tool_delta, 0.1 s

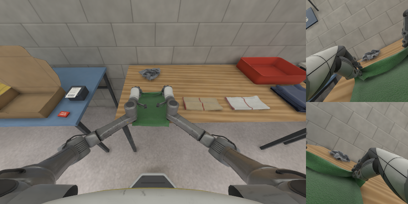R 86 576 618, -13 71 69, 7 -69 72, 0, tips 17 41 136, 26 55 136, 6 56 136, -11 52 131. L -105 576 606, 12 72 69, 7 69 -73, 1, tips 17 -40 136, 26 -57 136, 6 -57 137, -12 -51 131. Base. Head 0 49. Camera 623, 0 75 66, 100 0 0

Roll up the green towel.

R500498491500500500500t506541480i494477490m499489494r500500500 L500500492500500500499t506459480i493523489m500514493r500500500 B500500500
